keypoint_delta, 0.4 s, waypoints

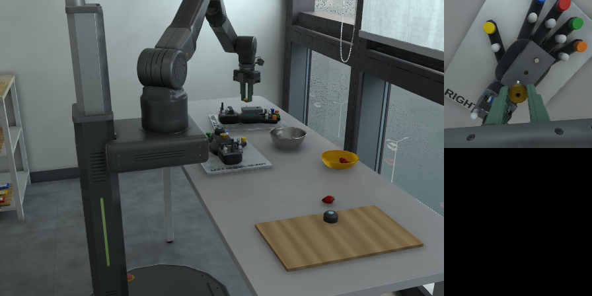R 102 522 1979, 0 100 0, 77 0 -64, 24. Base. Camera 637, 0 35 94, 100 0 0

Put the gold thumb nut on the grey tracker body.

R500509499518499485482499516 B500500500
